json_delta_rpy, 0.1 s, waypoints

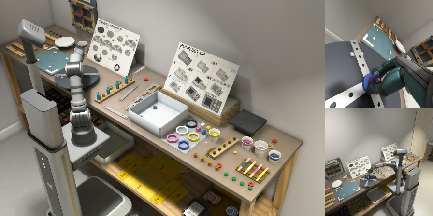R 356 416 929, 0 0 -100, 30 95 0, 22, tips 14 22 104, 20 55 105, 6 57 105. Base. Camera -857 -1417 2248, 59 53 -61, 66 -75 -1

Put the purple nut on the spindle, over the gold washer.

{"arm": {"position": {"x": -0.1, "y": -0.2, "z": -1.2}, "rotation": {"roll": -0.1, "pitch": 0.1, "yaw": -50.5}, "grip": 0.08, "thumb": {"thumb_x": 1.9, "thumb_y": 14.2, "thumb_z": -3.9}, "index": {"index_x": -1.4, "index_y": -8.1, "index_z": -2.1}, "middle": {"middle_x": -0.8, "middle_y": -8.2, "middle_z": -3.0}}, "base": {"forward": 0.2, "left": 1.1, "turn_left": 0.0}}
